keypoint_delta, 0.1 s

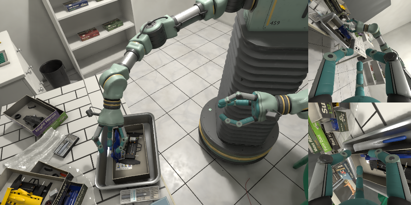R -216 628 358, -16 78 -60, 68 53 51, 49, tips 0 -32 147, 28 16 147, -29 17 147. L 182 502 410, -98 15 12, -15 -99 4, 36, tips 0 26 146, 23 -13 146, -23 -13 146. Camera 1468, -6 74 67, 100 8 0

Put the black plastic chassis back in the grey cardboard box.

R507508501499500501499501500t500500499i500500500m500500500 L500500500501504500499495500t500500501i500500500m500500500
